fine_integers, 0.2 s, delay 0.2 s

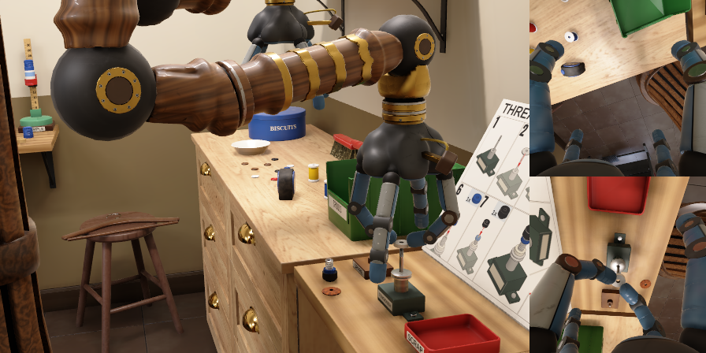R 446 -316 99, 0 0 -100, -44 90 0, 14, tips 0 -16 163, 116 0 177, 0 17 163, -115 0 177. L 586 131 259, 0 0 -100, 0 -100 0, 195, tips 0 110 179, 110 0 179, 0 -110 179, -110 0 179. Camera -255 -940 444, 57 78 -25, 80 -60 -4
44607,-31568,9863,7175,-30568,-9,1427,0,-1648,16342,11557,7,17702,1,1739,16342,-11532,-13,17696,58618,13141,25866,-31391,8,25,19540,0,10971,17885,10983,1,17879,-1,-10982,17880,-10982,0,17879

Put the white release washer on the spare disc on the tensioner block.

44569,-31599,9126,7172,-30568,-5,0,0,-1247,15999,11516,7,17720,2,1060,15807,-11607,-12,17683,58627,13134,25871,-31402,8,10,19540,0,10971,17885,10983,1,17879,0,-10982,17880,-10982,0,17879
